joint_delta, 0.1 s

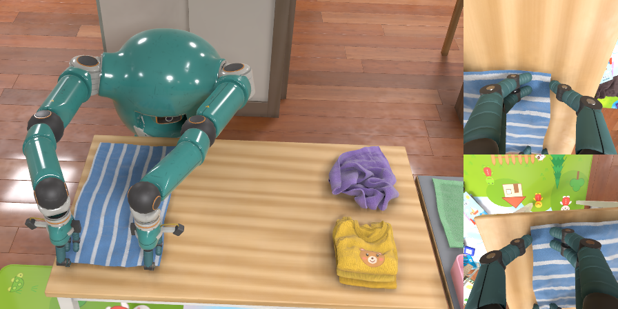R joints 134 38 -75 35 93 -102 -155, 701 -151 798, -5 -1 -100, -100 -3 5, 27, tips 0 -22 145, 12 22 147, -12 22 147. L joints 138 20 -83 14 -80 101 25, 696 60 797, -5 0 -100, 100 3 -5, 27, tips 0 22 145, 12 -22 146, -12 -22 146. Torso joints 219. Base. Camera 1584 292 1993, -73 -3 -68, -6 100 2

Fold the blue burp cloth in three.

R498500500502501499501501t500501501i500498500m500498500 L499502500506500500504501t500499501i500501500m500502500 B500500500
